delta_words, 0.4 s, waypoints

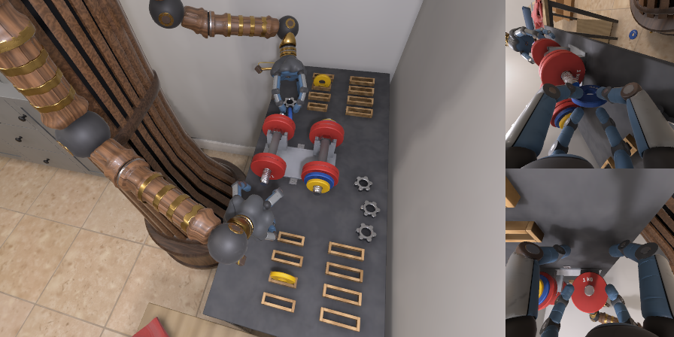R -53 768 365, 18 74 64, -55 -47 69, 102, tips 0 -61 179, 61 0 179, 0 61 179, -61 0 179. L 64 751 741, -2 58 -82, -70 58 42, 42, tips 0 31 179, 31 0 179, 0 -31 178, -31 0 179. Base. Camera 1621, -8 84 54, 100 9 0

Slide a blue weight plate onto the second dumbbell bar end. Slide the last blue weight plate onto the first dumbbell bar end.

R right 0 open 1t500500499i500500500m500500500r500501500 L down 2 near 2 tipaway 0 close 3t500497500i497500500m500502501r503500500 B500500500
